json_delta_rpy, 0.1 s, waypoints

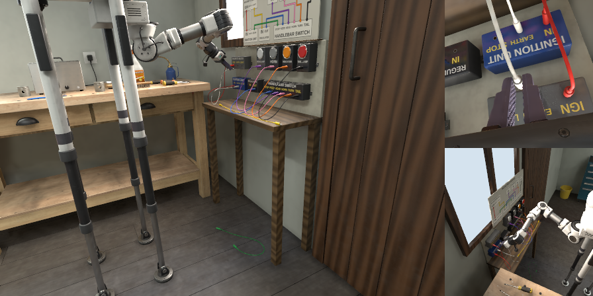R 801 210 976, 72 -11 -69, 16 99 0, 11. Base. Camera -112 -1271 1061, 46 82 -33, 86 -50 -5

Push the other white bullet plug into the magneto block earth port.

{"arm": {"position": {"x": 13.6, "y": 15.2, "z": 12.0}, "rotation": {"roll": 0.1, "pitch": -0.5, "yaw": 6.1}, "grip": 0.00}, "base": {"forward": -0.6, "left": -0.5, "turn_left": 0.0}}
